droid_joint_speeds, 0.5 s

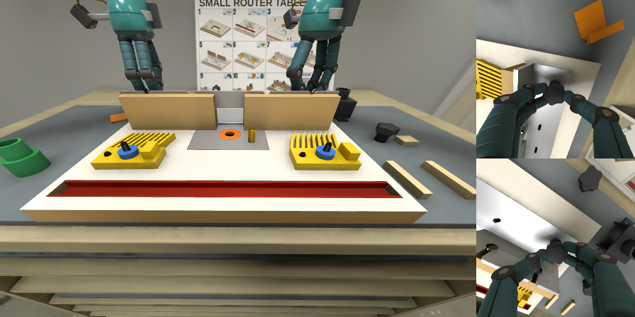R joints 90 50 -59 92 -98 97 -65, 527 -139 87, 0 -2 -100, 58 -82 1, 22, tips 0 -20 145, 12 19 146, -12 19 147. L joints 94 56 -68 92 -90 89 63, 532 169 86, -3 -2 -100, 99 13 -3, 21, tips 0 19 145, 12 -20 146, -12 -19 147. Torso joints 432. Base. Head 0 38. Camera 189 0 180, 79 0 -62, 0 -100 0

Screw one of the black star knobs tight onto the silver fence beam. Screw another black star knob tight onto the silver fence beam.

[-0.05, -0.04, 0.11, -0.05, -0.02, 0.06, 2.18, 0.95, 0.000, 0.006, -0.003, 0.000, -0.004, -0.002, 0.000, -0.005, -0.001, 0.06, -0.03, -0.06, 0.00, 0.00, 0.02, -2.19, 0.95, 0.000, 0.001, 0.002, 0.000, 0.000, 0.000, 0.000, 0.000, 0.000, -0.002, 0.000, 0.000, 0.000, 0.00, 0.00]
